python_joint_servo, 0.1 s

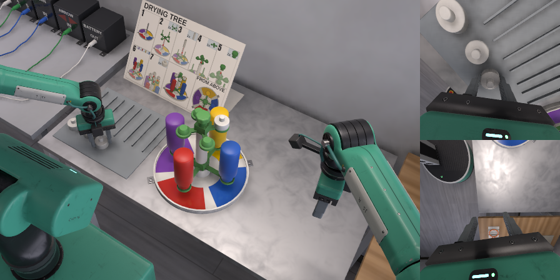R joints 137 57 -125 111 -66 89 125, 512 -331 331, -1 -1 -100, 99 17 -1, 60. L joints 98 62 -124 106 -94 62 92, 527 380 23, 1 -1 -100, 75 -66 1, 42. Torso joints 586. Base. Camera -48 -359 1141, 54 31 -78, 54 -84 4
right.servo_j([2.392, 1.000, -2.187, 1.929, -1.155, 1.545, 2.190])
right.gripper.move(0.060)
left.servo_j([1.706, 1.085, -2.161, 1.853, -1.646, 1.086, 1.614])
left.gripper.move(0.042)
torso.move(0.586)
base.move(0.000, 0.000, 0.000)

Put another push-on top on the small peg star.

left.servo_j([1.713, 1.088, -2.158, 1.857, -1.642, 1.094, 1.613])
left.gripper.move(0.032)
